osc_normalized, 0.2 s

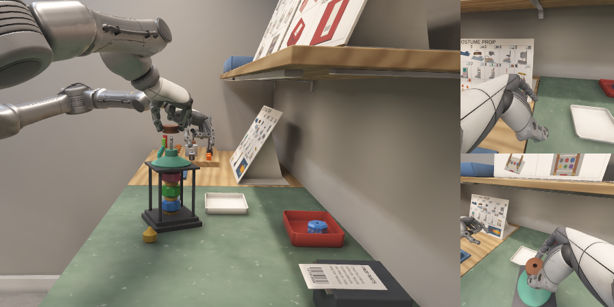R 585 -138 251, 9 52 -85, 98 -18 0, 23, tips 14 21 134, 16 73 135, 7 48 68, -11 47 60. L 755 150 162, 7 -53 -84, -99 -12 0, 40, tips 12 -12 134, 16 -89 135, 7 -47 80, -11 -43 71. Base. Camera 352 -1077 360, 38 91 -18, 93 -38 3

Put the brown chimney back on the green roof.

[0.001, -0.010, -0.046, 0.000, 0.000, 0.000, 0.84, 0.000, 0.000, 0.000, 0.000, 0.000, 0.000, 0.000, 0.000, 0.000, 0.000, 0.000, 0.000, 0.000, 0.000, 0.000, 0.000, 0.000, 0.000, 0.23, 0.000, 0.000, 0.000, 0.000, 0.000, 0.000, 0.000, 0.000, 0.000, 0.000, 0.000, 0.000, 0.000, 0.000, 0.000]
